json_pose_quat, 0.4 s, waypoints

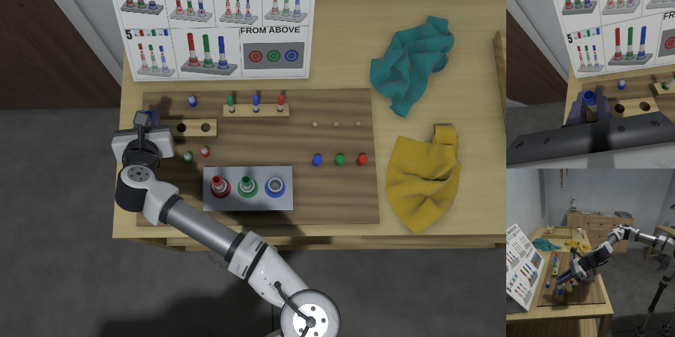R 901 45 112, 81 6 -59, 7 -100 0, 19. Base. Camera 573 -183 1001, 23 1 -97, -3 -100 -2
{"arm": {"position": [0.901, 0.045, 0.112], "rotation": [0.017, -0.890, -0.031, -0.455], "gripper": 0.019}, "base": [0.000, 0.000, 0.000]}

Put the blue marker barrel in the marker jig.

{"arm": {"position": [0.868, -0.016, 0.149], "rotation": [-0.011, -0.890, 0.012, -0.455], "gripper": 0.000}}
